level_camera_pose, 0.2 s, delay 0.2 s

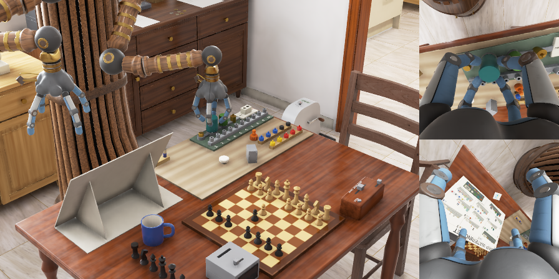R -509 953 1827, 0 100 0, 70 0 72, 195, tips 0 -110 179, 109 0 179, 0 109 179, -109 0 179. L 3 1202 2298, 0 100 -1, 17 1 99, 56, tips 0 38 178, 38 0 178, 0 -37 178, -38 0 178. Base. Camera 2042, 0 49 87, 100 1 0
R373738707500600500570500572195t500500500i500500500m500500500r500500500 L501801825500600499517501599056t500500500i500500500m500500500r500500500 B500500500

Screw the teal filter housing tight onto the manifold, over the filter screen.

L501801825500600500430500572058t500501500i501500501m500499500r498500500
